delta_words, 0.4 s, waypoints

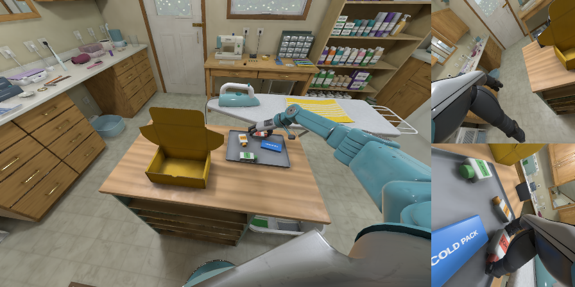R 242 534 585, 6 92 40, -99 0 13, 76, tips 15 2 124, 21 93 125, 4 94 125. L -485 270 121, 0 100 0, 34 0 -94, 96, tips 15 12 123, 21 -106 124, 4 -106 125. Base. Head -20 46. Camera 556, 0 72 69, 100 0 0

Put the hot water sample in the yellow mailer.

R up 36 close 16t501527499i499482500m500493500 L right 0 B500500500
